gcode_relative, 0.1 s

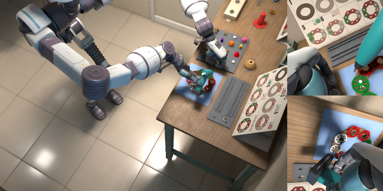R 772 250 145, 99 8 -12, -14 44 -89, 40, tips 29 49 154, 33 96 156, 5 122 153. L 729 453 40, 4 -16 -99, -96 -27 0, 3, tips 24 -40 134, 27 -73 136, 9 -55 82. Base. Camera 1204 -448 1476, -39 29 -88, 70 71 -8

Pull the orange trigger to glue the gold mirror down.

T1 G91 G1 X-0.2 Y-11.4 Z7.6 A0.0 B0.0 C0.0 S25.2
T2 G91 G1 X3.9 Y-13.4 Z0.4 A0.0 B0.0 C0.0 S0.0
